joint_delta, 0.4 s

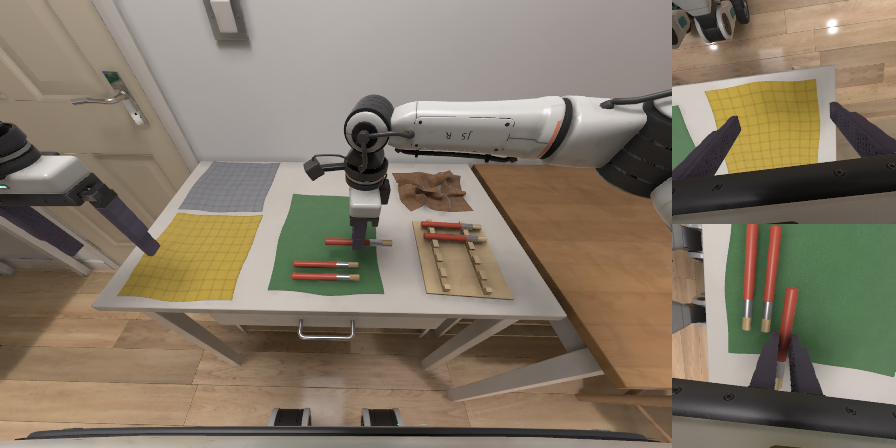R joints 97 19 -98 92 -83 84 -16, 456 -47 863, -1 0 -100, 100 -3 -1, 15. L joints -17 116 17 112 113 -80 28, 380 394 942, 0 0 -100, 0 100 0, 128. Torso joints 293. Base. Head 0 48. Camera 149 0 1260, 67 0 -74, 0 -100 0

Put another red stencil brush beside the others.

R483394495416498483518495 L500499499501499501500500 T501 B500500500
